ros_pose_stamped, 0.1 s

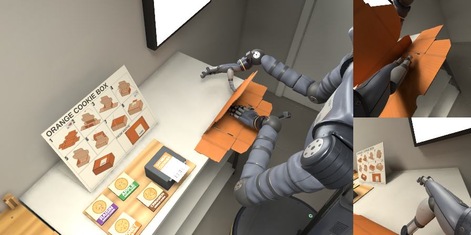R 568 -213 915, 3 80 -60, 100 2 8, 96, tips 18 -38 104, 21 130 107, 4 130 108, -13 131 104, -31 125 83. L 368 -143 821, 15 -10 -98, -86 49 -18, 30, tips 56 -104 74, 26 -143 97, 4 -154 101, -18 -144 98, -40 -122 85. Base. Camera 155 758 1962, 35 -53 -78, -85 -53 -2
right_pose: {position: {x: 0.5679, y: -0.2130, z: 0.9151}, orientation: {x: -0.613, y: -0.652, z: -0.337, w: 0.294}}
right_gripper: {position: 0.0960}
right_thumb: {thumb_x: 0.0183, thumb_y: -0.0379, thumb_z: 0.1044}
right_index: {index_x: 0.0206, index_y: 0.1302, index_z: 0.1069}
right_middle: {middle_x: 0.0035, middle_y: 0.1302, middle_z: 0.1080}
right_ring: {ring_x: -0.0127, ring_y: 0.1309, ring_z: 0.1045}
right_little: {little_x: -0.0308, little_y: 0.1252, little_z: 0.0832}
left_pose: {position: {x: 0.3679, y: -0.1435, z: 0.8206}, orientation: {x: -0.500, y: 0.861, z: -0.079, w: 0.040}}
left_gripper: {position: 0.0298}
left_thumb: {thumb_x: 0.0559, thumb_y: -0.1036, thumb_z: 0.0742}
left_index: {index_x: 0.0263, index_y: -0.1427, index_z: 0.0974}
left_middle: {middle_x: 0.0041, middle_y: -0.1541, middle_z: 0.1009}
left_ring: {ring_x: -0.0178, ring_y: -0.1441, ring_z: 0.0980}
left_little: {little_x: -0.0400, little_y: -0.1223, little_z: 0.0850}
base: {forward: 0.0000, left: 0.0000, turn_left: 0.000}

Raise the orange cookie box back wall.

right_pose: {position: {x: 0.5939, y: -0.2103, z: 0.9054}, orientation: {x: -0.584, y: -0.645, z: -0.347, w: 0.351}}
right_thumb: {thumb_x: 0.0103, thumb_y: -0.0429, thumb_z: 0.0984}
right_middle: {middle_x: 0.0036, middle_y: 0.1295, middle_z: 0.1085}
right_ring: {ring_x: -0.0126, ring_y: 0.1303, ring_z: 0.1052}
right_little: {little_x: -0.0310, little_y: 0.1255, little_z: 0.0828}
left_pose: {position: {x: 0.3662, y: -0.1380, z: 0.8026}, orientation: {x: -0.506, y: 0.861, z: -0.039, w: 0.017}}
left_gripper: {position: 0.0152}
left_thumb: {thumb_x: 0.0559, thumb_y: -0.1035, thumb_z: 0.0743}
left_index: {index_x: 0.0256, index_y: -0.1408, index_z: 0.0995}
left_middle: {middle_x: 0.0032, middle_y: -0.1283, middle_z: 0.1228}
left_ring: {ring_x: -0.0178, ring_y: -0.1411, ring_z: 0.1010}
left_little: {little_x: -0.0401, little_y: -0.1223, little_z: 0.0849}
base: {forward: 0.0001, left: 0.0000, turn_left: 0.001}
